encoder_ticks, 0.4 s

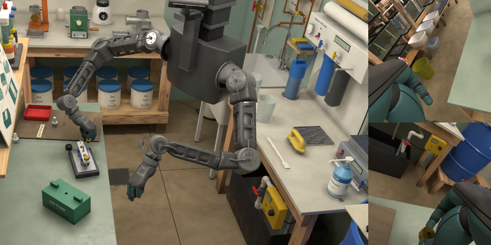R joints 31 66 -62 90 106 -73 -111, 362 -356 54, -1 -1 -100, -49 87 0, 8, tips 15 32 124, 15 65 125, 6 45 63, -10 43 56. L joints 30 39 -43 110 18 -82 56, 553 202 188, 1 0 -100, -98 -18 -1, 16, tips 15 -25 124, 15 -69 126, 7 -43 74, -10 -40 66. Torso joints 630. Base. Camera 1422 1078 1342, -66 -52 -54, -68 73 12
2400,2799,1346,3069,3251,1218,786,8,15,32,124,15,65,125,6,45,63,-10,43,56,2387,2486,1561,3295,2251,1117,2680,16,15,-25,124,15,-69,126,7,-43,74,-10,-40,66,630,0,0,2048

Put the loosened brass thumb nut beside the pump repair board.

2384,2792,1314,3033,3272,1283,775,0,18,48,119,17,48,120,6,45,63,-10,43,56,2387,2486,1561,3295,2250,1116,2680,15,15,-25,124,15,-69,126,6,-43,74,-10,-40,66,630,0,0,2048
